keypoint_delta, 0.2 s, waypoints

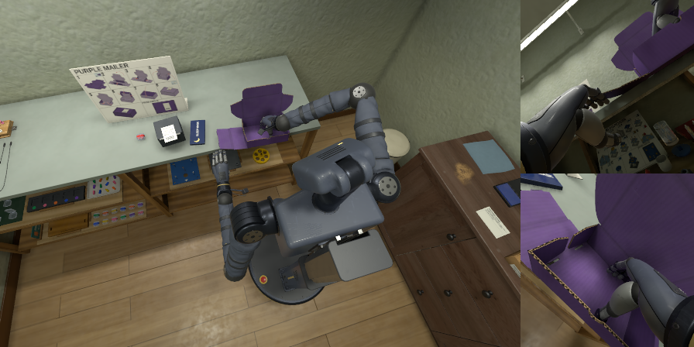R 54 993 723, -1 100 2, -46 -2 89, 91, tips 15 -6 125, 21 100 125, 3 100 126, -12 100 122, -28 100 105. L -164 1040 593, -13 41 90, 6 91 -41, 68, tips 15 -6 124, 21 -86 125, 4 -91 125, -13 -92 121, -28 -94 107. Base. Camera 1810, 2 90 44, 100 -2 0

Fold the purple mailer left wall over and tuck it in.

R500502501499499502503500494t500500500i500500500m501500499r500500500l500500500 L503467507501499494502544487t500488500i500510500m500512500r500512500l500511502 B500500500
